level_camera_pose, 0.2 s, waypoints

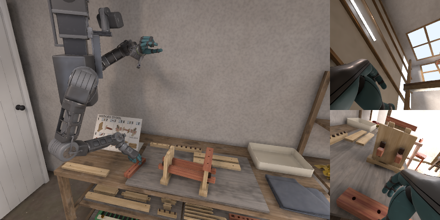R -182 756 1001, 11 97 23, 92 0 -40, 61, tips 15 9 124, 24 84 126, 6 84 125, -10 40 66. L -36 -9 870, 88 0 -47, 41 47 78, 22, tips 16 -21 124, 15 -72 125, 7 -43 74, -10 -40 66. Base. Camera 842, 1 34 94, 100 -4 0
R455689500511597523592500460061t500500500i500500500m500500500r500500500 L491498467588500453541547578022t500500500i500500500m500500500r500500500 B500500500

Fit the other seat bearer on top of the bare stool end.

R455694501511597523590500457061i500501500m500501500r500500499
